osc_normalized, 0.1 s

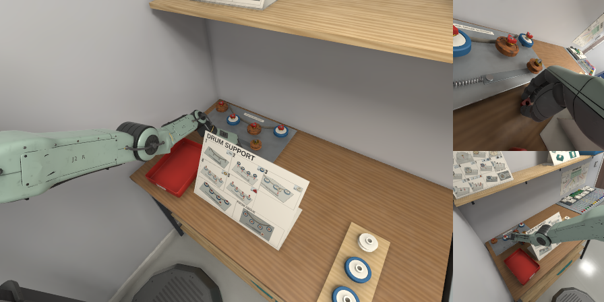R 731 126 19, 0 0 -100, 60 -80 0, 15, tips 19 39 149, 31 71 150, 8 76 150, -13 50 72. Base. Camera 244 -395 855, 43 49 -76, 66 -75 -10

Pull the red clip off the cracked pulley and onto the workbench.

[0.000, 0.000, 0.000, 0.000, 0.000, 0.000, 0.71, 0.000, -0.007, 0.000, -0.001, 0.012, 0.003, 0.000, 0.006, 0.000, 0.000, 0.000, 0.000, 0.000, 0.000, 0.000]
